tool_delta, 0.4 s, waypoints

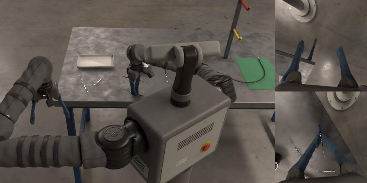R 30 1078 1285, 0 100 0, -42 0 -91, 5. L -320 913 909, 0 100 0, -96 0 -28, 124. Camera 1090, 3 64 77, 100 -4 0

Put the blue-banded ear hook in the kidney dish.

R497481502500500480502 L499500500
